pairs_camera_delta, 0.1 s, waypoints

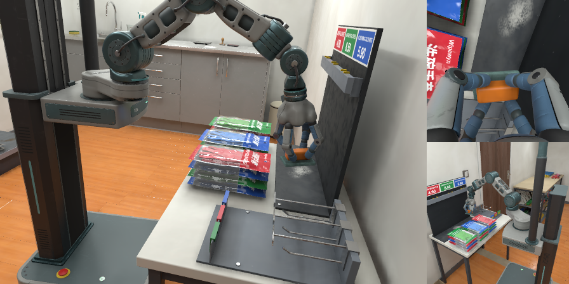R 246 27 883, 15 91 38, 76 14 -64, 41, tips 0 -30 156, 30 0 157, 0 30 157, -31 0 157. Base. Camera 489, 7 -92 -38

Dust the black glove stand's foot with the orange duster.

position x=+30 y=+15 z=+36 rotation rx=-0.1 ry=+8.7 rz=+2.6 grip=-14 thumb thumb_x=+0 thumb_y=+18 thumb_z=-8 index index_x=-28 index_y=+0 index_z=-15 middle middle_x=+0 middle_y=-29 middle_z=-15 ring ring_x=+29 ring_y=+0 ring_z=-15 | base forward=+0 left=+0 turn_left=+0.0
